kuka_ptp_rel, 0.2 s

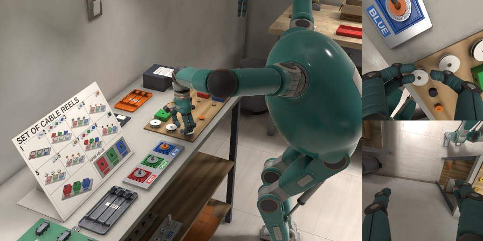R joints -61 99 115 97 110 -115 -75, 334 -508 275, 0 0 -100, 0 100 0, 126, tips 0 -75 146, 12 74 147, -12 74 147. L joints 128 87 -107 120 -81 70 14, 449 274 38, 1 0 -100, 75 -66 0, 26, tips 0 22 129, 12 -21 131, -12 -21 131. Torso joints 375. Base. Camera 58 1808 1058, 21 -82 -53, -97 -25 0

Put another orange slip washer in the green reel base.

R: PTP_REL {A1 0.05, A2 0.06, A3 0.12, A4 -0.06, A5 -0.01, A6 -0.13, A7 0.05}
L: PTP_REL {A1 0.94, A2 -4.86, A3 0.91, A4 3.42, A5 -0.64, A6 -0.66, A7 8.53}
